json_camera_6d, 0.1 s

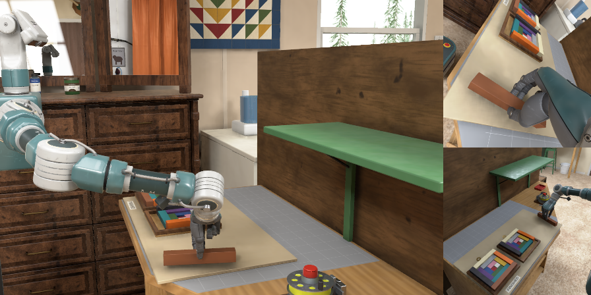R -56 259 1132, 0 97 26, -11 -25 96, 20, tips 15 29 124, 23 64 125, 6 64 125, -10 40 63, -21 39 56. Base. Camera 517, -1 -98 -19
{"arm": {"position": [-0.056, 0.259, 1.132], "rotation": [-0.994, 0.027, -0.103, -0.106, -0.255, 0.961], "gripper": 0.020, "thumb": [0.015, 0.029, 0.124], "index": [0.023, 0.064, 0.125], "middle": [0.006, 0.064, 0.125], "ring": [-0.010, 0.040, 0.063], "little": [-0.021, 0.039, 0.056]}, "base": [0.000, 0.000, 0.000]}

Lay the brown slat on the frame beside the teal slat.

{"arm": {"position": [-0.059, 0.230, 1.133], "rotation": [-0.997, 0.020, -0.072, -0.074, -0.257, 0.964], "gripper": 0.006, "thumb": [0.016, 0.044, 0.120], "index": [0.023, 0.056, 0.123], "middle": [0.006, 0.057, 0.123], "ring": [-0.010, 0.040, 0.060], "little": [-0.020, 0.040, 0.055]}, "base": [0.000, 0.000, 0.000]}
